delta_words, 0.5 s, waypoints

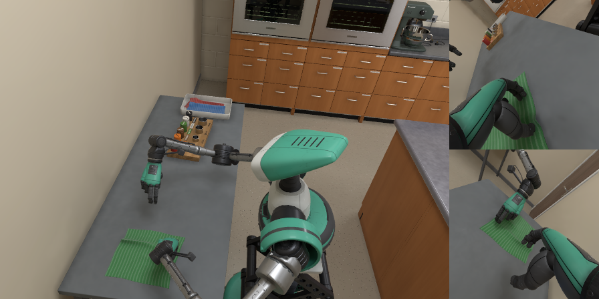R -217 1027 972, -4 100 0, -7 -1 -100, 70, tips 15 4 124, 24 89 126, 6 89 125, -10 40 66, -22 39 60. L -131 1176 765, -5 100 2, -10 1 -99, 58, tips 12 -10 124, 21 -85 125, 6 -82 125, -10 -41 65, -22 -40 58. Base. Camera 1190, 4 62 78, 100 -7 0

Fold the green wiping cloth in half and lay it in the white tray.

R right 0 close 1t500500500i500500500m500500500r500500500l500500500 L right 14 down 5 near 5 tipnear 1 close 1t503499500i502501500m500499500r500500500l501501501 B500500500
